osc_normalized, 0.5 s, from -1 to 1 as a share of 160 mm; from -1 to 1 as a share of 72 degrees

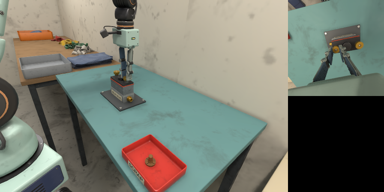R 485 22 984, 0 0 -100, 27 96 0, 25. Base. Camera -9 -376 1220, 75 46 -47, 54 -84 3

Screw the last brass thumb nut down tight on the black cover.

[0.000, 0.000, -0.002, 0.000, 0.000, -0.165, 0.78, 0.000, 0.000, 0.000]
